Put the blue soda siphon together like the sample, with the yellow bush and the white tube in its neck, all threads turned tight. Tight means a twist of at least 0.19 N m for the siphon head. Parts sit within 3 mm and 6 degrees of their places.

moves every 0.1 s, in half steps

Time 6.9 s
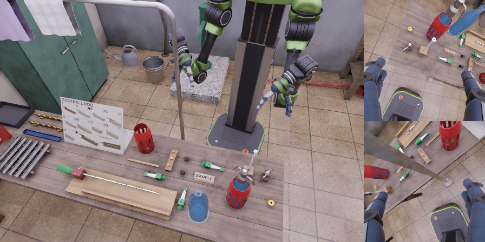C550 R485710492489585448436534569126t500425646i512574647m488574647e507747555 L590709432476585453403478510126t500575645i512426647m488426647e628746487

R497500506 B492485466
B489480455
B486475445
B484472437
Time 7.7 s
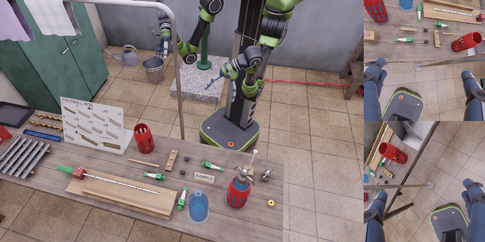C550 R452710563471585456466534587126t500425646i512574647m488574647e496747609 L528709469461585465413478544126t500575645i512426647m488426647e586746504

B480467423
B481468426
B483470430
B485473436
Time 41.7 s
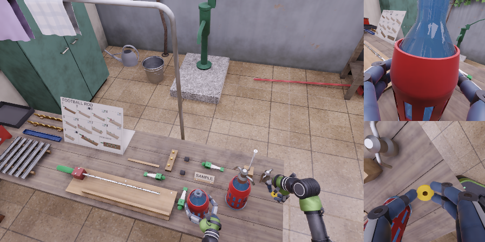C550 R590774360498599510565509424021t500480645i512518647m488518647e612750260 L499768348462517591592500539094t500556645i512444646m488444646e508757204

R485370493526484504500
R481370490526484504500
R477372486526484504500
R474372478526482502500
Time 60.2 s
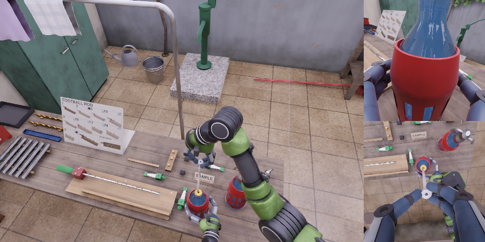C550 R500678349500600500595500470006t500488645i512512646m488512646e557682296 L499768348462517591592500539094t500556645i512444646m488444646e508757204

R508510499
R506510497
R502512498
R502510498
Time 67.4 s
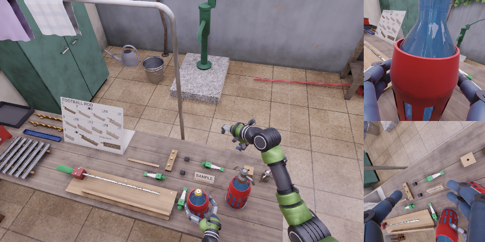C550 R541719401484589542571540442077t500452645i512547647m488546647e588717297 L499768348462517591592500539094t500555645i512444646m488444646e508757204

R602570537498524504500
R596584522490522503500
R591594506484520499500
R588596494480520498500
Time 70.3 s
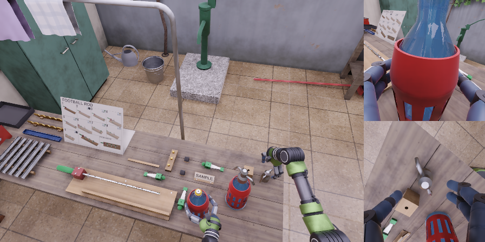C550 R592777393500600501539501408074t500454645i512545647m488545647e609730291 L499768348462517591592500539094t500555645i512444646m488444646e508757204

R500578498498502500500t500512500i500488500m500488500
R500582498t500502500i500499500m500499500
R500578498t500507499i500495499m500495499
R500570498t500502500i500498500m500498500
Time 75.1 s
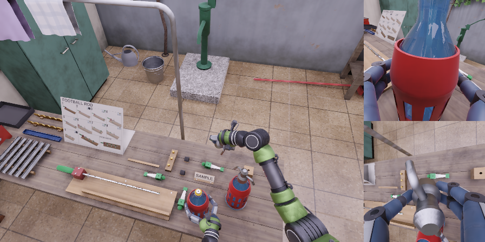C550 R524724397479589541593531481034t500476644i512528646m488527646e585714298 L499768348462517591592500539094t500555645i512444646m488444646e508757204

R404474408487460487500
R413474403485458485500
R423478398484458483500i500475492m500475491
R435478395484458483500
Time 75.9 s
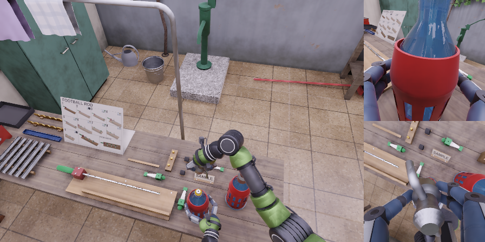C550 R500718362485598516596511525034t500476644i512528646m488527646e570706295 L499768348462517591592500539094t500555645i512444646m488444646e508757204

R475486404484462477500
R484492411486462477500
R489500419486464477500
R495518438488468479500
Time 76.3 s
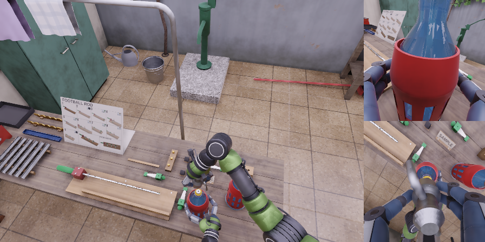C550 R497717347496600505589501545034t500476644i512528646m488527646e564702293 L499768348462517591592500539094t500555645i512444646m488444646e508757204

R500536460490474483500
R503548486493482491500
R506546503
R507532509
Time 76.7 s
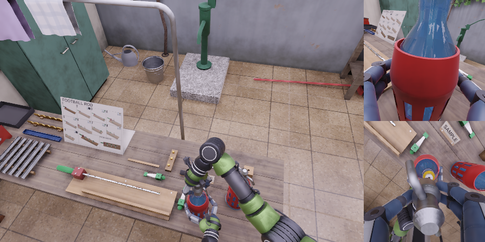C550 R498725345502600502584497554034t500476644i512528646m488527646e562702292 L499768348462517591592500539094t500555645i512444646m488444646e508757204

R505516506
R502504502500500500500
hold
hold
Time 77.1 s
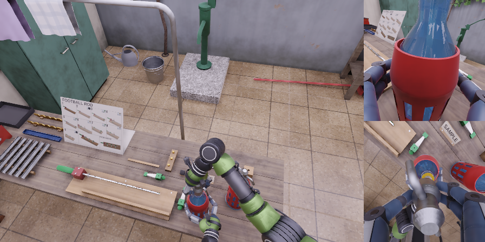C550 R498727346502600501584498554034t500476644i512528646m488527646e562702292 L499768348462517591592500539094t500555645i512444646m488444646e508757204

hold
hold
hold
R504496498t500527489i500475491
hold
R504498498
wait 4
R504502500
R504506502
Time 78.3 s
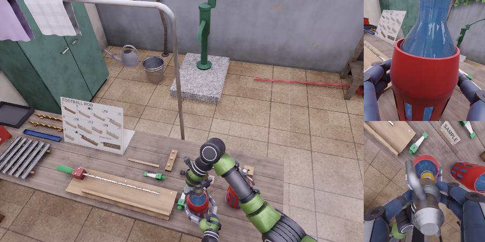C550 R498727346502600501584498554034t500475644i512527646m488527646e562702292 L499768348462517591592500539094t500555645i512444646m488444646e508757204

R504510504
R502510504
R502510504
R502510504
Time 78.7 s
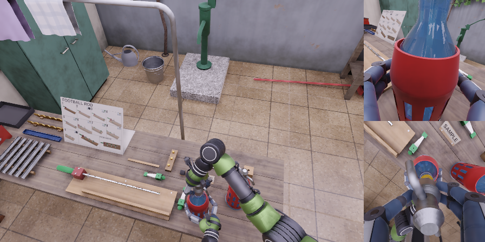C550 R498729347502600501584498554034t500475644i512527646m488527646e563702292 L499768348462517591592500539094t500555645i512444646m488444646e508757204

R502510504
R502510504
R502510502
R504510502
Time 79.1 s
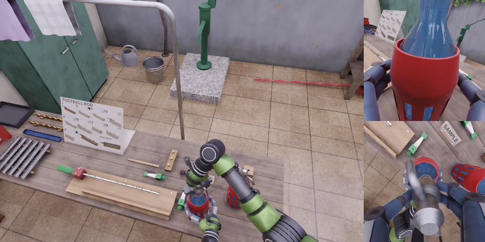C550 R498731348502600501584498554034t500475644i512527646m488527646e563702292 L499768348462517591592500539094t500555645i512444646m488444646e508757204

R504510502
R504510502
R502510500
R502510500
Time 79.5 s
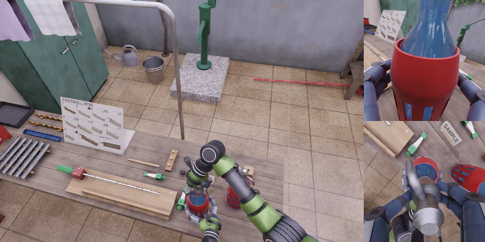C550 R499733348502600501584498554034t500475644i512527646m488527646e563703292 L499768348462517591592500539094t500555645i512444646m488444646e508757204

R502510498
R502512498
R502512498
R502512498
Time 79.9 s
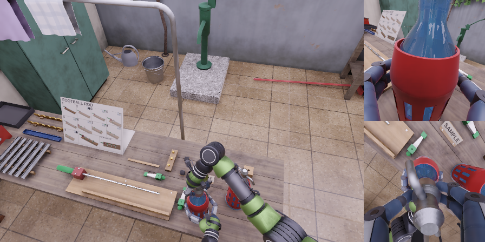C550 R499736348502600501584497554034t500475644i512527646m488527646e564704292 L499768348462517591592500539094t500555645i512444646m488444646e508757204

R502510498
R502510498
R502510498
R502510498
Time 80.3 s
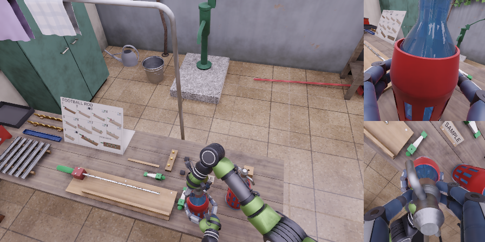C550 R498738348502600501584498554034t500475644i512527646m488527646e564705291 L499768348462517591592500539094t500555645i512444646m488444646e508757204

hold
hold
R502504498500512500500 L502504498
R502504498500524500500t500526490m500475490 L502506498
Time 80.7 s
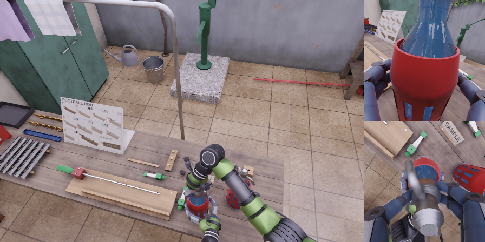C550 R498738348502600501586497551034t500475644i512527646m488526646e564705291 L499768348462517591592500539094t500555645i512444646m488444646e508757204

R502504500500536500500 L502508498
R502504500500542500500 L502512498
R502504500500548500500 L502514498
R502504500500548500500 L502516498
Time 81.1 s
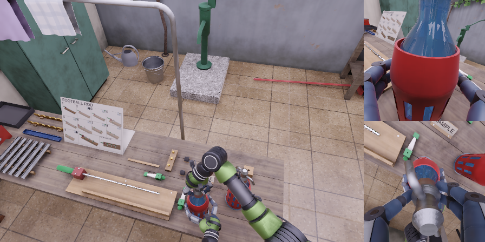C550 R498738348502600501596498529034t500475644i512527646m488526646e565709289 L499768348462516591592500539094t500555645i512444646m488444646e508757204

R502504500500548500500
R502504500500548500500
R502504500500550500500
R504504500500550500500
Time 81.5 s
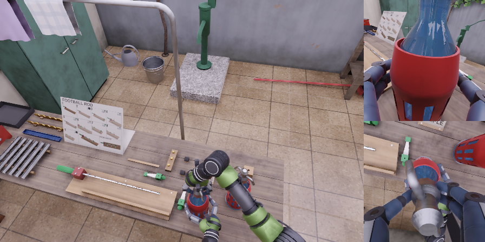C550 R498738348502600500600498501034t500475644i512527646m488526646e566713287 L499768348462516591592500539094t500555645i512444646m488444646e508757204

R504504500500550498500
R504504500500548498500
R504504500500548498500
R504504500500546500500
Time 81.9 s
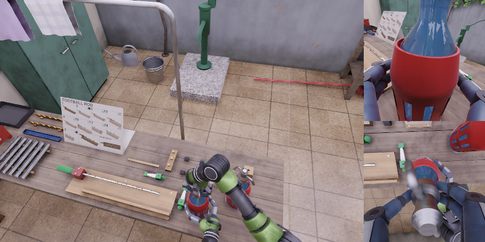C550 R498738349502600500596498473034t500475644i512527646m488526645e566716284 L499768348462516591592500539094t500556645i512444646m488444646e508757204

R504504500500542500500
R504504500498536500500
R504504500498526498500
hold
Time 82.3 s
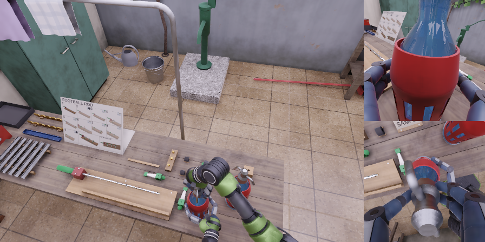C550 R498738349502600499589498455034t500475645i512527646m488526645e566718283 L499768348462516591592500539094t500555645i512444646m488444646e508757204

hold
hold
R504504498500500500500
hold
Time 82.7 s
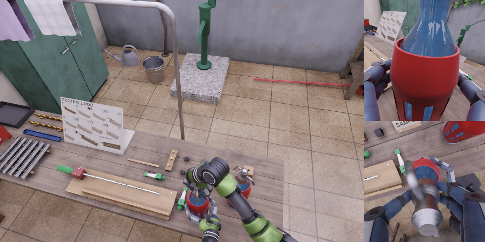C550 R498738349502600499589498454034t500474645i512527646m488526645e566718282 L499768348462516591592500539094t500555645i512444646m488444646e508757204

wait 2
Rt500514496i500488497m500488497
Rt500501500i500499500m500499500
Rt500499500i500501500m500501500
Rt500498500i500503500m500503500
R502504500t500498500i500504500m500504500
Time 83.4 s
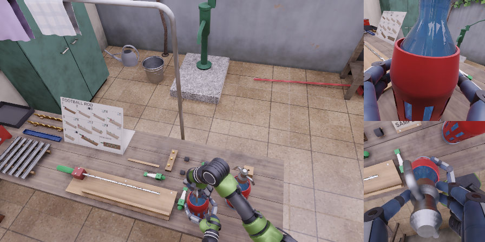C550 R499739348502600499589498454041t500471645i512529646m488528646e566718282 L499768348462516591592500539094t500555645i512444646m488444646e508757204

Rt500492500i500508500m500508500
Rt500483500i500516500m500516500
Rt500475500i500522501m500523501
Rt500475501i500526501m500525501
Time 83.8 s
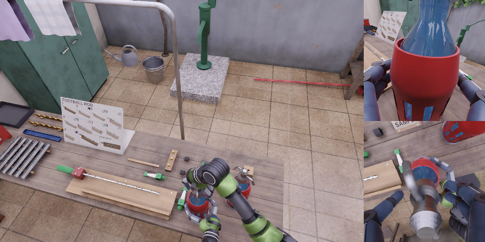C550 R499739348502600499589498454080t500450646i512548647m488547647e566718282 L499768348462516591592500539094t500555645i512444646m488444646e508757204

Rt500474500i500527500m500527500
R502498500t500480500i500522499m500521500
R513482493
R527460486t500494500m500506500
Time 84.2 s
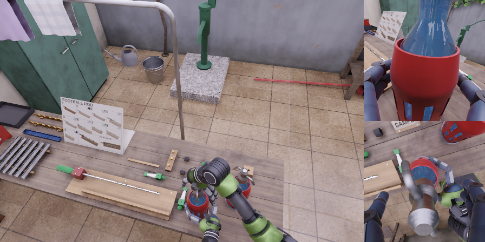C550 R500738348502600499589498454126t500426646i512574646m488572647e566718282 L499768348462516591592500539094t500555645i512444646m488444646e508757204

R545446482
R555446483t500499500m500501500
R562464501
R566482518
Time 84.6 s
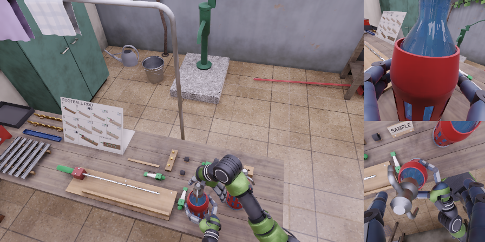C550 R509730346502600499589498454126t500425646i512574646m488574647e569720282 L499768348462516591592500539094t500555645i512444646m488444646e508757204

R570494522
R575498509
R571500484 L502516498
R563502460
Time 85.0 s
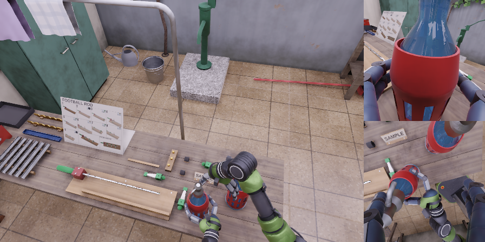C550 R521729347501600499589498454126t500423645i512574646m488574647e575724283 L499768348462516591592500539094t500555645i512444646m488444646e508757204

R543502440
R522502428t500502501
R491502426t500503501
R468502433
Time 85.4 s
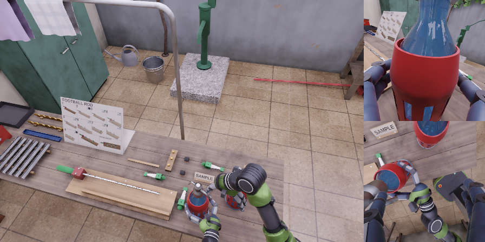C550 R524729335502600499589498454126t500425646i512574646m488574647e578731277 L499768348462516591592500539094t500555645i512444646m488444646e508757204

R445500451
R431500470
R426500499
R430502524t500499499
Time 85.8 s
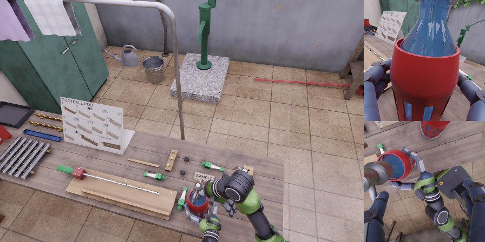C550 R514730331502600499589498454126t500427646i512574646m488574647e572730275 L499768348462516591592500539094t500555645i512444646m488444646e508757204

R446500549t500498499
R463500563
R490500571t500496499
R516500573
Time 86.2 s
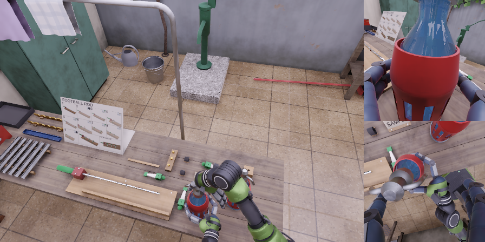C550 R507730341502600498589497454126t500426646i512574646m488574647e568722280 L499768348462516591592500539094t500555645i512444646m488444646e508757204

R544500562t500497499
R560500547t500498499
R572502520
R576502493
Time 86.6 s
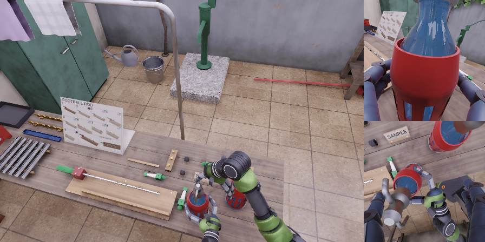C550 R515730349502600499589498454126t500422644i512574646m488574647e573722284 L499768348462516591592500539094t500555645i512444646m488444646e508757204

R567502466t500502501
R554502447t500503501
R528502431t500504501
R503502425t500504501
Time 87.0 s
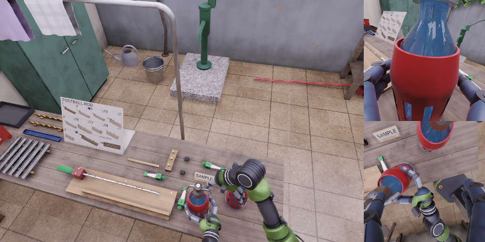C550 R525730340501600499589498454126t500424644i512574646m488574647e578729280 L499768348462516591592500539094t500555645i512444646m488444646e508757204

R474500430t500504501
R453500442t500503501
R435500464t500501501
R427502486
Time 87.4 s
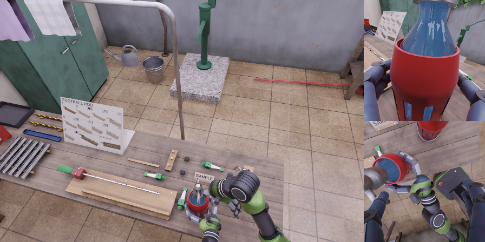C550 R517730331502600499589498454126t500427646i512574646m488574647e575731274 L499768348462516591592500539094t500555645i512444646m488444646e508757204

R429500516
R437502540t500498500
R457500560
R480500570t500496499
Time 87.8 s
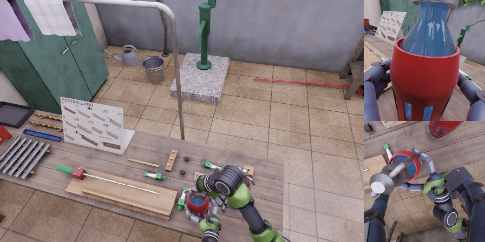C550 R508731336503600499589497454126t500427647i512574646m488574647e569725277 L499768348462516591592500539094t500555645i512444646m488444646e508757204

R508500572
R534500567t500497498
R555500551
R569500532
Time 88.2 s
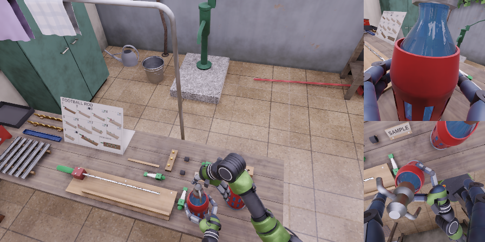C550 R512730348502600499589498454126t500423645i512574646m488574647e571721283 L499768348462516591592500539094t500555645i512444646m488444646e508757204

R574502501
R572502478
R558502453t500502501
R539502436t500503501
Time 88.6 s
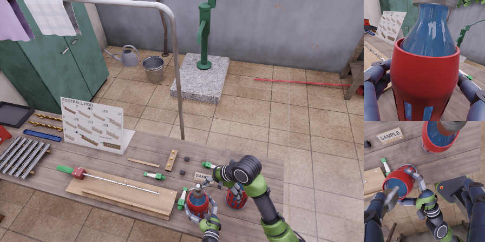C550 R524731344501600499589498454126t500422644i512574646m488574647e577727282 L499768348462516591592500539094t500555645i512444646m488444646e508757204

R512502427t500504502
R485502425
R460500435
R441500451t500502501
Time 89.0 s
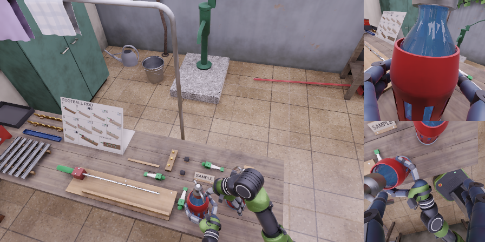C550 R521731332502600499589498454126t500426646i512574646m488574647e577732275 L499768348462516591592500539094t500555645i512444646m488444646e508757204

R428500476
R420502501
R428500522t500499500
R443502537t500498499
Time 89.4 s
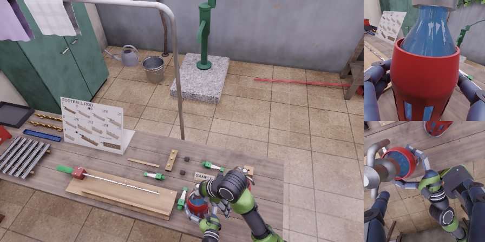C550 R508731332502600499589497454126t500428647i512574646m488574647e570728275 L499768348462516591592500539094t500555645i512444646m488444646e508757204

R463500541t500497499
R481500540t500497498
R493498529t500497498
Rt500497499
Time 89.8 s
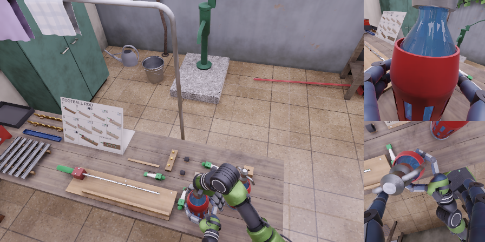C550 R505731338502600499589497454126t500426646i512574646m488574647e568723278 L499768348462516591592500539094t500555645i512444646m488444646e508757204

Rt500497499
hold
R500500500
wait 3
R500502502
R498502502
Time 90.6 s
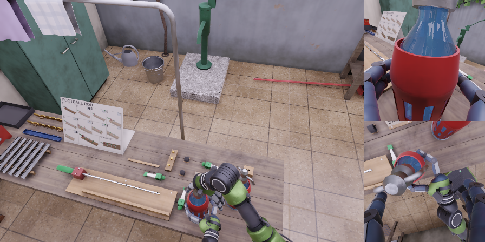C550 R505731338502600499589498454126t500424645i512574646m488574647e568723278 L499768348462516591592500539094t500555645i512444646m488444646e508757204

hold
hold
Rt500501500
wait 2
R502500502
R502500504
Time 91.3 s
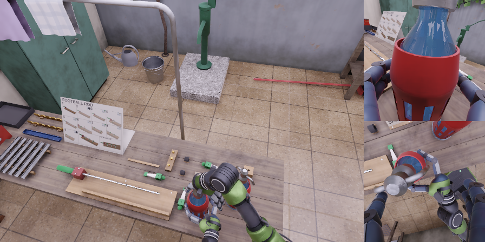C550 R504731339502600499589498454126t500425645i512574646m488574647e567723278 L499768348462516591592500539094t500555645i512444646m488444646e508757204

R501500508
R501500512
R501500514
R503500514
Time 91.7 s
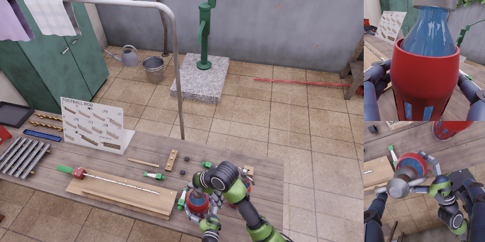C550 R504731340502600499589498454126t500425645i512574646m488574647e567722279 L499768348462516591592500539094t500555645i512444646m488444646e508757204

R503500516
R505500516t500499500
R505500516
R508500517t500498500
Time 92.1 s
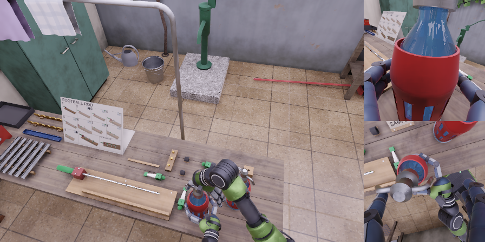C550 R504731342502600499589498455126t500426646i512574646m488574647e568721281 L499768348462516591592500539094t500555645i512444646m488444646e508757204

R508502517
R508502517
R510502517
R500500498500502500500 L502500500500500500500
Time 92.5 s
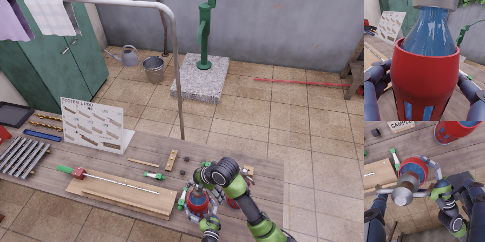C550 R505731344502600499590498456126t500425646i512574646m488574647e568721282 L499768348462516591592500539094t500556645i512444646m488444646e508757205

hold
hold
Rt500499499
hold
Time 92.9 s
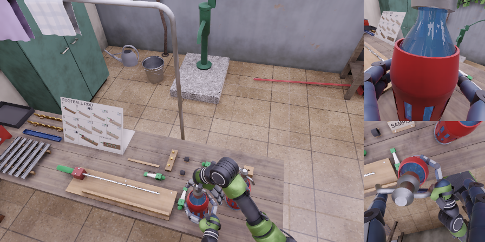C550 R505732344502600499589498455126t500424646i512574646m488574647e568721281 L499768348462516591592500538094t500555645i512444646m488444646e508757204

hold
R502466496500502498500 L502500498t500475500i500520501m500520501
R501434490502502500500 L502498498t500494501i500505501m500505501
R503400484504500502500 Lt500501500i500499500m500499500
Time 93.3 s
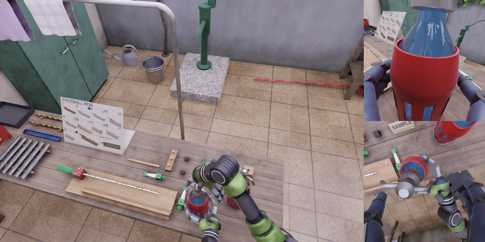C550 R505725343502600499589498454126t500424645i512574646m488574647e566719282 L499768348462516591592500539097t500557645i512443646m488443646e508757204

R508390475508494503500t500501500 Lt500502500i500498500m500498500
R519402470519488506500 Lt500503500i500497500m500497500
R531426467527482510500 L503498494t500505500i500495500m500495500
R541452464531482513500 L513494471t500513500i500488500m500488500
